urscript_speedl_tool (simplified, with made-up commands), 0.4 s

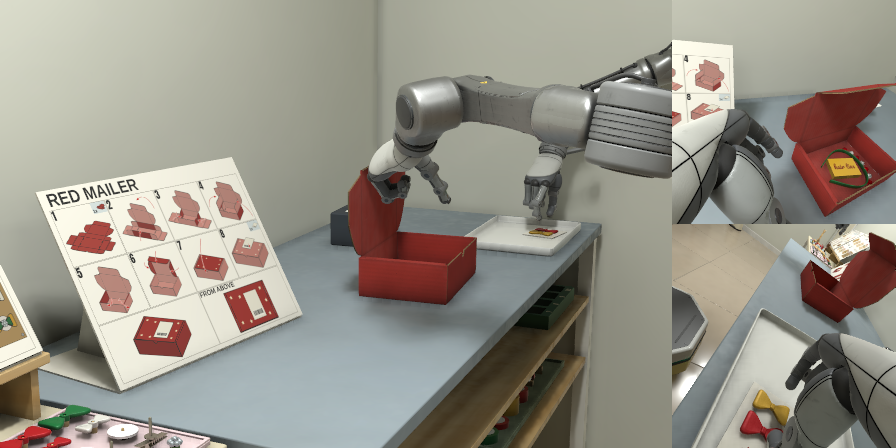R 487 453 2205, 0 100 0, -59 0 -80, 31, tips 14 18 125, 16 82 124, 7 47 80, -11 44 71. L 128 277 1531, 42 75 51, 85 -13 -52, 58, tips 10 0 134, 16 -102 135, 7 -47 80, -11 -43 71. Camera 1259, 0 21 98, 100 0 0

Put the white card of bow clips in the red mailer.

right: speedl(in_tool([0.002, 0.001, 0.047, 0.00, 0.00, 0.00]), a=5)
right: rq_move(179)
right: set_thumb([0.001, -0.011, -0.005])
right: set_index([0.000, 0.010, -0.003])
right: set_middle([0.000, 0.000, 0.002])
right: set_ring([0.000, -0.002, 0.001])
left: speedl(in_tool([0.000, 0.000, 0.000, 0.00, 0.00, 0.00]), a=5)
left: rq_move(112)
left: set_thumb([0.000, 0.000, 0.000])
left: set_index([0.000, 0.000, 0.000])
left: set_middle([0.000, 0.000, 0.000])
left: set_ring([0.000, 0.000, 0.000])
